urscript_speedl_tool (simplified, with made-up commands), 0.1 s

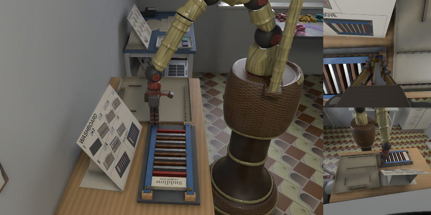R -44 876 1091, 0 100 0, 5 0 100, 11. Base. Camera 950, -1 59 81, 100 1 0

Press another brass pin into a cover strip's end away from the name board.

speedl(in_tool([0.004, 0.002, 0.024, 0.00, 0.00, 0.00]), a=5)
rq_move(254)
set_base([0.000, 0.000, 0.00])
